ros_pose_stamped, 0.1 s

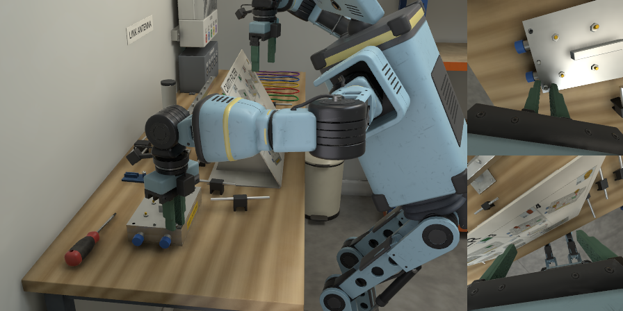R 379 52 1134, 0 0 -100, 0 -100 0, 110. L 332 634 936, 0 0 -100, -17 -99 0, 17. Base. Camera -149 1353 1468, 40 -82 -41, -90 -43 -1
right_pose: {position: {x: 0.3791, y: 0.0521, z: 1.1337}, orientation: {x: 1.000, y: 0.000, z: 0.000, w: 0.000}}
right_gripper: {position: 0.1100}
left_pose: {position: {x: 0.3319, y: 0.6342, z: 0.9355}, orientation: {x: -0.996, y: 0.086, z: -0.002, w: 0.000}}
left_gripper: {position: 0.0174}
base: {forward: 0.0000, left: 0.0000, turn_left: 0.000}

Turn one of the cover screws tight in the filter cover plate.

right_pose: {position: {x: 0.3790, y: 0.0518, z: 1.1340}, orientation: {x: 1.000, y: 0.000, z: 0.000, w: 0.000}}
left_pose: {position: {x: 0.3319, y: 0.6342, z: 0.9375}, orientation: {x: -0.996, y: 0.086, z: -0.002, w: 0.000}}
left_gripper: {position: 0.0004}
